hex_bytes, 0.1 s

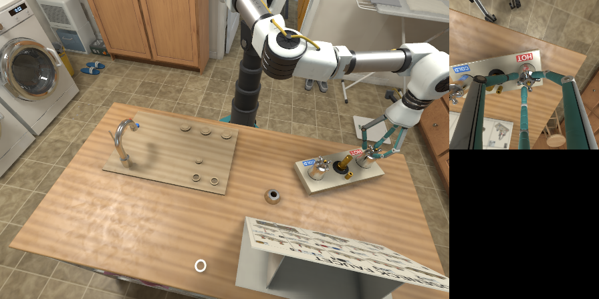R 535 589 448, 3 100 -3, 91 -4 -42, 33, tips 0 -21 199, 22 13 200, -20 12 199. Base. Camera 698, 4 81 59, 100 -5 0

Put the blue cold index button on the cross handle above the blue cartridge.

8007FB7F3800800800D2F8007F4800800800800800800800800800800
